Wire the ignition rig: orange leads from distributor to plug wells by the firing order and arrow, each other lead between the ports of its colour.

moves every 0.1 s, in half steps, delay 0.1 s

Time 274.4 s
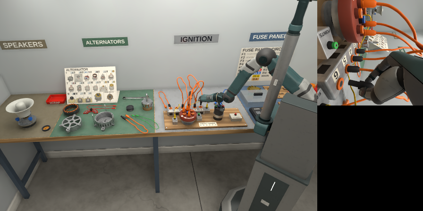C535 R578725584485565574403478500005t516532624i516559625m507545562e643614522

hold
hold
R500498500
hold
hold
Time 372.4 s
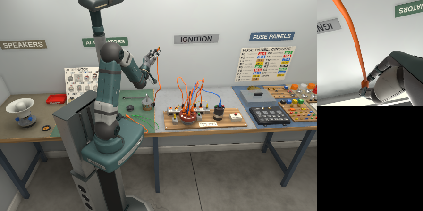C535 R498620569571437531457495590004t516533624i517558625m507545563e450584471

hold
hold
hold
hold
R501504498
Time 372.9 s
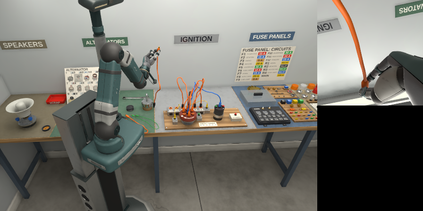C535 R498620569571437531457495590004t516533624i517558625m507545563e450584471

R502520487497502501500
R505536476496502503500t503516495i501486495
R507542472497502505500
R509546473497500507500
R507550477495498511500
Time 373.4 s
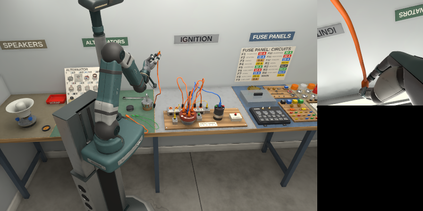C535 R498627564573439531457496590004t516533624i516558625m507545563e451585473

R505552480491496518500
R505556485488492530500
R505560489485490540500t502517495i503484494
R505556494484488548500t502520493i503481492
R504550495486490553500t502524491i504477490
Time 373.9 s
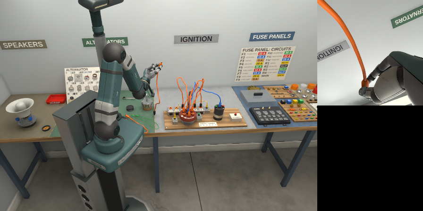C535 R500643560582460541453495588004t517533624i516558625m507545563e452585472

R505548494486492557500t503527489i505475488
R507548495487496558500t504530487i506472486
R506548496487500558500t504532485i506469483
R505548498488502557500i506469484
R507546495490506557500
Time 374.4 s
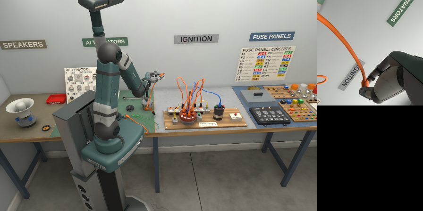C535 R502659559587512548455481587003t517534624i516558625m507545563e449582464

R509544491492510558500
R512544484497514556500
R513542477503518555500
R515540474505522554500t503529487i506471485
R517540470506524552500t502521492i504478490m500500499
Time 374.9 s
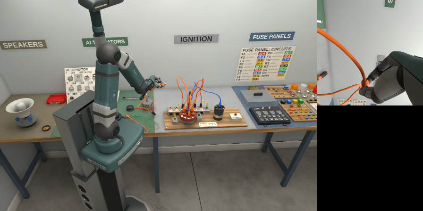C535 R504674556573557537479466592003t517534624i516558625m507545563e449581461

R518540467509526551500t501514495i503485494
R518540467509530551500
R518540467510530549500
R517536468510530545500m500500501
R510522480507520528500
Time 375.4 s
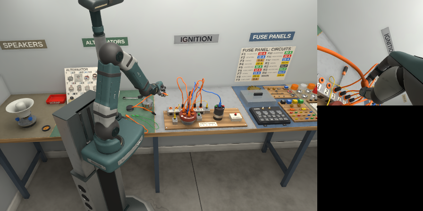C535 R508686547546585528522459589004t516533624i517558625m507545562e452581461

R503508493
hold
hold
hold
hold
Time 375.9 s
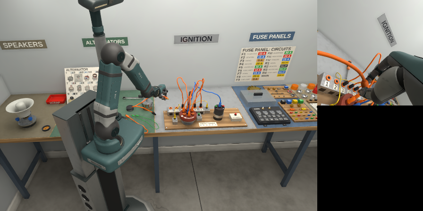C535 R509689544538589526534460585004t515533624i517558625m507545563e453582462

hold
hold
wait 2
Rt504516495
hold
R501498498
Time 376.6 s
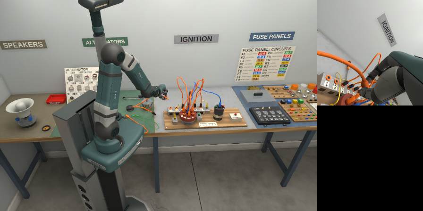C535 R509689544538589526534460585004t515533624i517558625m507545563e453582462

B502500502
B509500506
R500500500 B518500512
B526500518
B534501524
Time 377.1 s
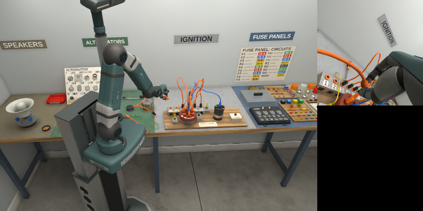C535 R511689543537589527532460586004t516533624i517558625m507545563e456582460

B541501530
R500500500 B548502532
B554502536
B559502539
B563502541
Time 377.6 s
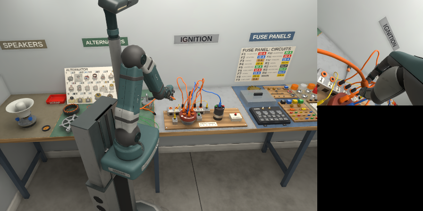C535 R522689542534589532521460589004t516533624i517558625m507545563e475582453

B566503544
B568503546
B569503546
B569503545
B568503545
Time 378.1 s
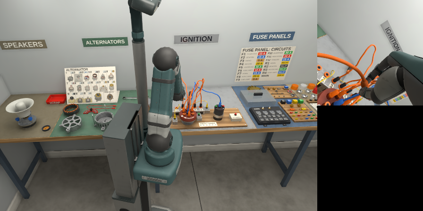C535 R537689541527589537505460592004t516533624i517558625m507545563e507582446

R497500501 B566503543
B562503541
B557502537
B551502533
B546502530
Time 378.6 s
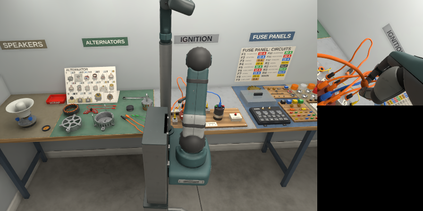C535 R552689543521589541491460591004t516533624i517558625m507545563e538582444

B539501526
B531501519
B523501515
R498500499 B514501509
B506501504
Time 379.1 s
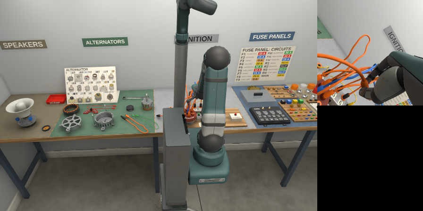C535 R560689545518589542483460590004t516533624i517558625m507545563e556582446

hold
hold
hold
hold
B500500500
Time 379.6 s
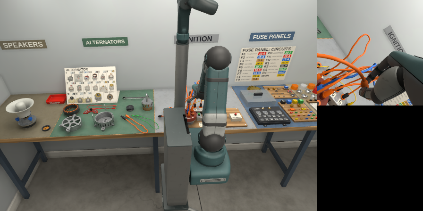C535 R560689545518589542483460590004t516533624i517558625m507545563e557582446

Rt504516495i501486495
hold
hold
hold
hold
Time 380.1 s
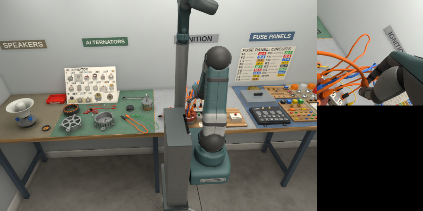C535 R560689545518589542483460590004t517533624i516558625m507545563e557582446

hold
hold
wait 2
R504516491499514520500
R508532484498526541500
R509538482499530548500
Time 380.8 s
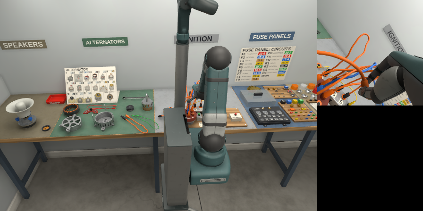C535 R560691545514590542489460591004t517533624i516558625m507545563e557582447

R509536482502532547500
R510538485502532547500t501516495
R510540489502532547500
R507542495502532547500
R506544501504530546500
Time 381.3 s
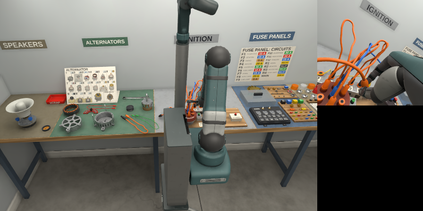C535 R562701541485589542534465587004t517533624i516558625m507545563e559585455

R505544507506530547500
R505546513509530546500
R498546521510526545500
R493546528510522538500
R490538531510514529500
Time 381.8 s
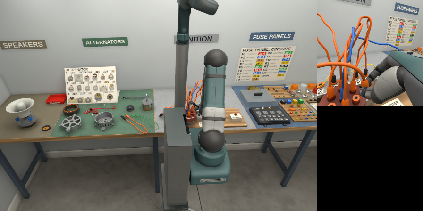C535 R561713544461574554568484571004t516533624i516558625m507545563e562595472

R489528528509508518500
R492514516505504509500
hold
hold
hold
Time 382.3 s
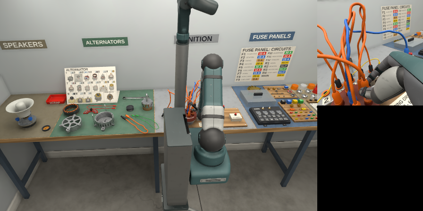C535 R559719550454564561575492566004t516533624i516558625m507545563e561604481

hold
hold
hold
hold
R500500500
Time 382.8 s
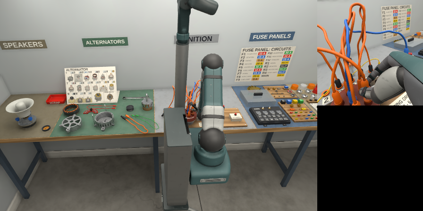C535 R559719550454564561575492566004t516533624i516558625m507545563e561604481

hold
hold
hold
hold
hold
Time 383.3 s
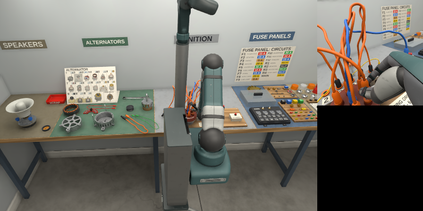C535 R559719550454564561575492566004t516533624i516558625m507545563e562604481

hold
R500500500502500501500t501515495i502485494
hold
R500500500500500500500
hold
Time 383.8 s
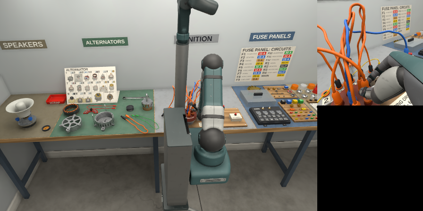C535 R559719550454564562575491565004t516533624i516558625m507545563e562604481

R499506497
R498516495
R497518496
R498510499
R498506499
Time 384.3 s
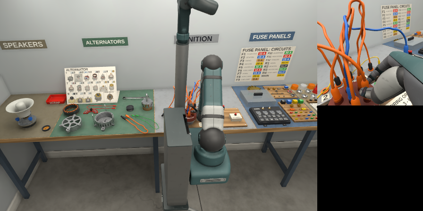C535 R558722549454564561575491566004t516533624i516558625m507545563e562606483

R500506500
R499506502
R499506502t502518494i503482493
R497506501t502522492i504479491
R499508497t503525491i505476489
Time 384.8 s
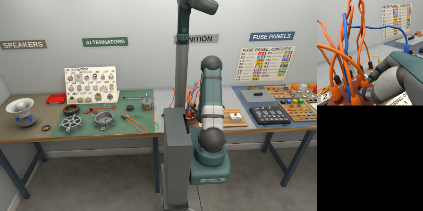C535 R558723550454564561575491566004t516533624i516558625m507545563e562607484

R501508498t503528489i505473487
R503510499t503530487i506470485
R502510501t503532485i506469483
R499510502
hold
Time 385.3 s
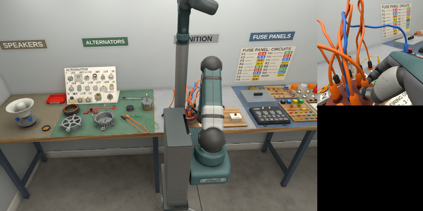C535 R559724549454564562575491565003t516534624i516558625m507545563e562608485

hold
R498508499
hold
hold
hold
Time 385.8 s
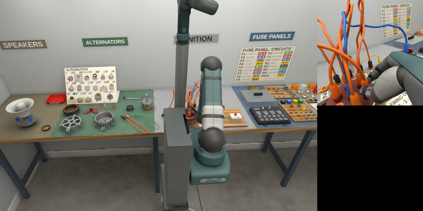C535 R558724549454563562575491566002t516534624i517558625m507545563e562608485

hold
R499504502
R501502503
hold
R499504502
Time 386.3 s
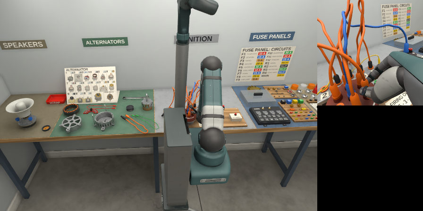C535 R558724549454564562575491566003t516534624i517558625m507545563e562608485

R498506499
R499508497
R501510498
R503510499
R502512501
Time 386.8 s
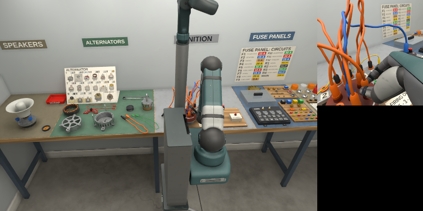C535 R558724549454563562575491565002t516534624i517558625m507545563e562608485

R499512502
R499512502
R498512499
Rt501531486
hold
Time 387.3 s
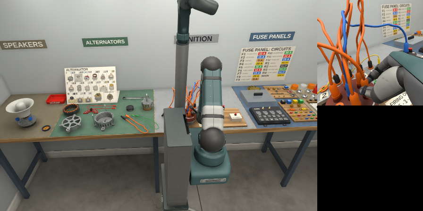C535 R559724549454563562575491565002t517534624i517558625m507545563e562609486

hold
R500506500t500516494i502483493
R500500500t501500500i500499500
Rt500498500i500502500
R500500500497498496500t500496500i500504500
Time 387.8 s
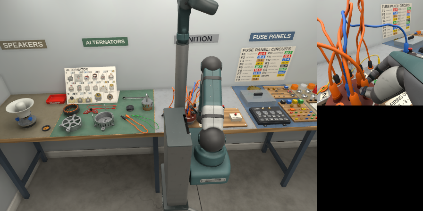C535 R559724549454564562575491566004t517533624i516559625m507545563e562608485

R499490502491492487500
R499480506484486477500i500502500
R498474508480482473500i500502500m500499503
R497476505481482475500t499499500i499501500m500499506
R498486504487488485500i499501500
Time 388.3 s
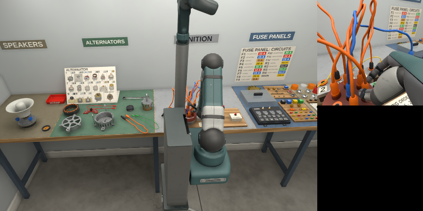C535 R559721550459576550567488573010t517529624i517563625m507545563e561602479

Rm500500502
Rt499500500m499500502
Rm499500502
Rt499504500i500496500m499499506
hold
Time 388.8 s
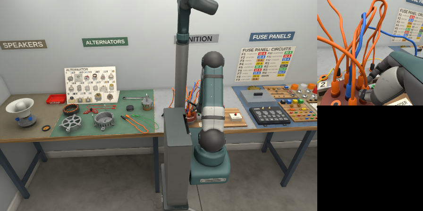C535 R558720550462581544562488577010t516529624i516564625m506544569e561599476

R501502498t500504500i500495500m500500504
Rt500499500i500495500
Ri500495500
Ri500495500
Rt501516496i503487495m500500499
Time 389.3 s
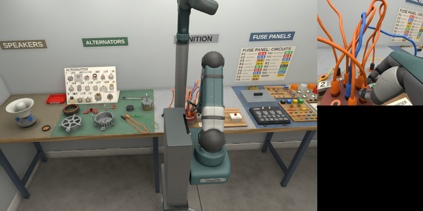C535 R558720550462581544562488577006t516530624i516557626m506544574e561599476

Rt502528490i504477489m500500497
R500502500t503535484i506471483
R500506500t503535483i505469482m500500497
R498510499t502531486i504471484m500500497
R499516497t502526489i504475487m500500497
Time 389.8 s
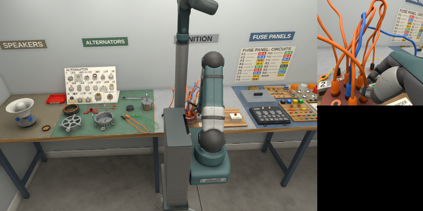C535 R558720550462581544562487577000t517534624i517555625m506544571e561599476

R500520496t501522492i503479490m500500497
R499524497t500517495i502483494m500500497
R499526497t499512497i501488496m500500499
R500530496497500501500t498507498i500492497m500500501
R501530494
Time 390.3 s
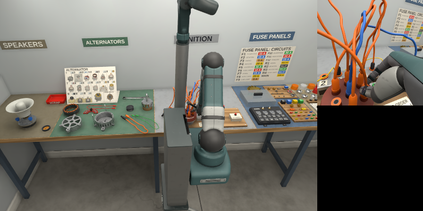C535 R558722550462581545562486577001t517535624i516558626m506544567e561600478

R498526490i501490497m500500502
R495524491t498507498i501488496m500500502
Rt498507498i501486496
R496524494t499508498i502485495
R497524496t499509498i502484495
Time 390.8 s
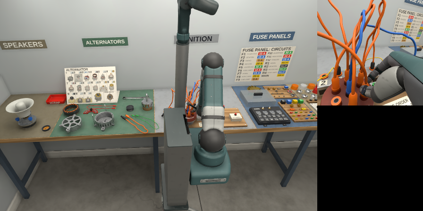C535 R558722549462580546562486577000t518537623i516560626m506544570e561601478

Rt498510497i502483494m500500499
R498524495t499511497i502482494
Rt498512496i502481494
Rt499513495i503480493
hold
